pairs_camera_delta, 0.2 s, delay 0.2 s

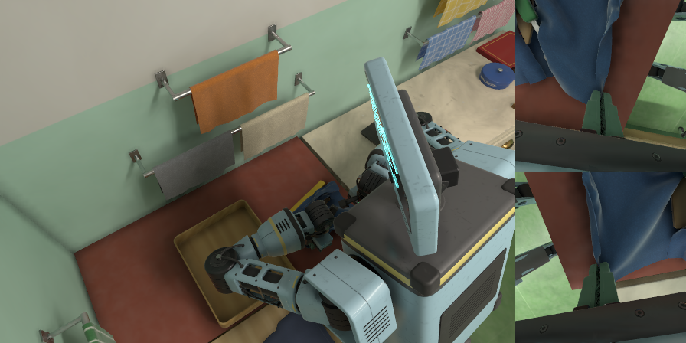R 358 154 1290, 3 56 83, -53 -69 49, 3. L 187 246 1237, 3 56 83, 54 69 -49, 3. Base. Camera 1220, -3 -55 -83

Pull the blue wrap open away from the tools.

R: position x=+3 y=+5 z=+0 grip=+3 | L: position x=+2 y=+4 z=+0 grip=+2 | base forward=+0 left=+0 turn_left=+0.0
